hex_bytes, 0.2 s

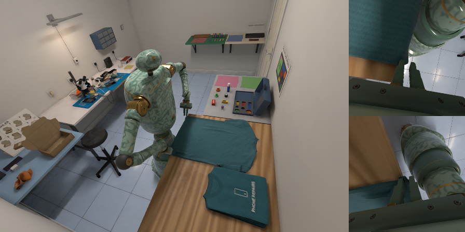R -197 1062 740, 11 95 30, -94 0 35, 11. L -37 1059 1178, -14 94 -32, -93 -2 36, 13. Base. Camera 1884, -9 67 74, 99 14 0

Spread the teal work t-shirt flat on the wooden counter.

7FB8077FA800800800C447FB800801800800800C3E800800800
